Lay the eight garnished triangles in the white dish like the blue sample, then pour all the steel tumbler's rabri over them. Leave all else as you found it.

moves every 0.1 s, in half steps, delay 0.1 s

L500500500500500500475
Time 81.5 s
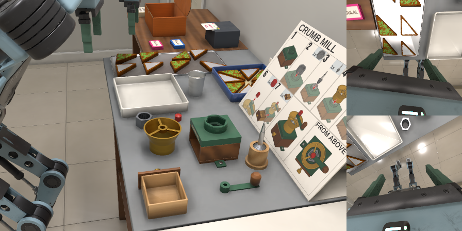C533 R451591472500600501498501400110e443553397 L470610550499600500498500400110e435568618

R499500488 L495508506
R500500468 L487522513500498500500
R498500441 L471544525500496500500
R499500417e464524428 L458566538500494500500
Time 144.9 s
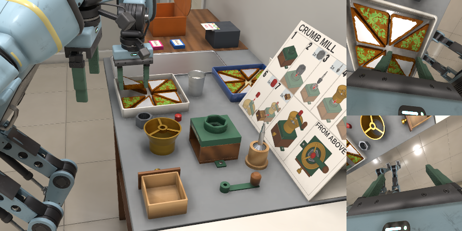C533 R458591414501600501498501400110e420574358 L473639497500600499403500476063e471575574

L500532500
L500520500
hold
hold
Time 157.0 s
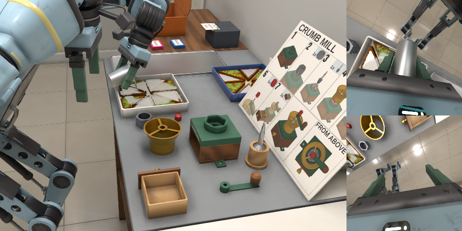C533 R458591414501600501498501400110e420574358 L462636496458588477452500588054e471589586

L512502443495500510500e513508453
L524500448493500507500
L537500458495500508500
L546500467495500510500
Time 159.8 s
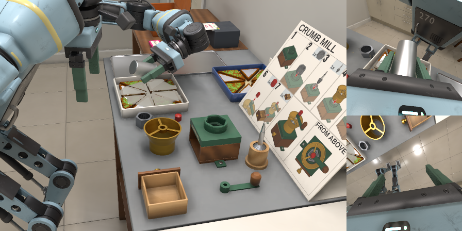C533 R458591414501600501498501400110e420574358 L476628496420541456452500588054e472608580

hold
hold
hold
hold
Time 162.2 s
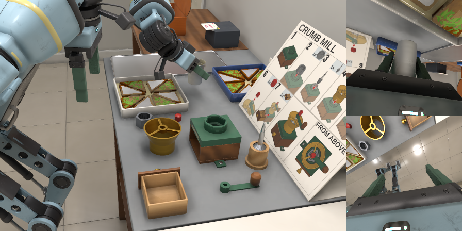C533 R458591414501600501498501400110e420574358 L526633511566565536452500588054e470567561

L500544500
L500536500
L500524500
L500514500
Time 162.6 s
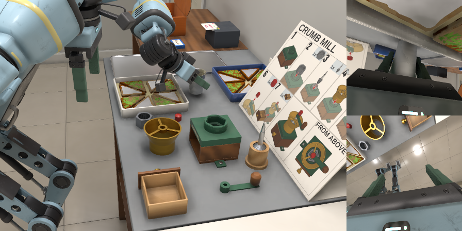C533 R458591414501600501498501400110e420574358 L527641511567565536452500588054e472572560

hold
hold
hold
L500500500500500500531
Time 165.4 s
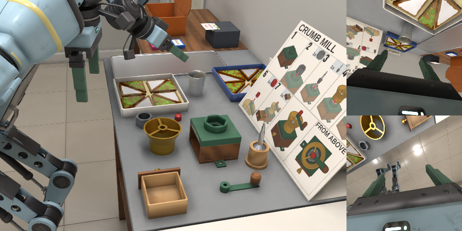C533 R458591414501600501498501400110e420574358 L506611500567565536452500588085e464554555

hold
hold
hold
hold
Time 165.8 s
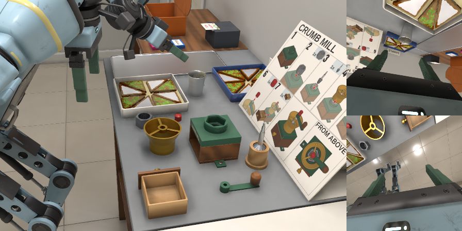C533 R458591414501600501498501400110e420574358 L506611500567565536452500588085e464554555

hold
hold
hold
hold
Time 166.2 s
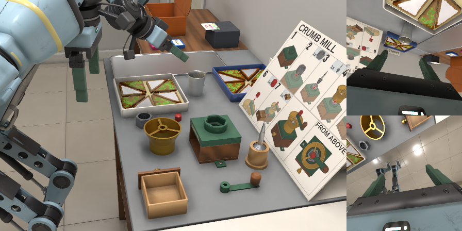C533 R458591414501600501498501400110e420574358 L506611500567565536452500588085e464554555

done
